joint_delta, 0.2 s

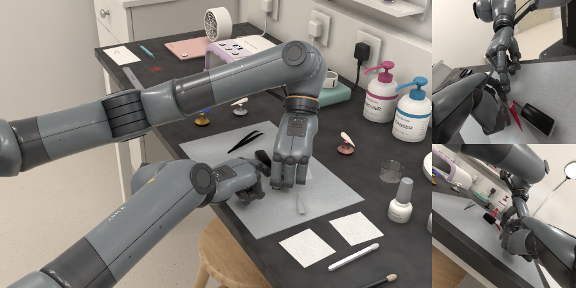R joints 97 -3 -67 53 -125 34 -141, 513 412 0, 24 40 -88, 55 69 47, 0, tips 35 78 94, 30 110 120, 6 40 65, -13 38 59. L joints 57 69 -21 56 106 -111 -78, 568 477 1, -1 0 -100, -9 100 0, 0, tips 17 -34 107, 25 -58 109, 6 -44 75, -13 -40 67. Torso joints 327. Camera 690 -276 564, -27 80 -53, 95 32 -1

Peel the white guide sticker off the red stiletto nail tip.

Rt500500500i500500501m500500500r500500500 L504497498495497500498501t500500499i500500500m500500499r500499500
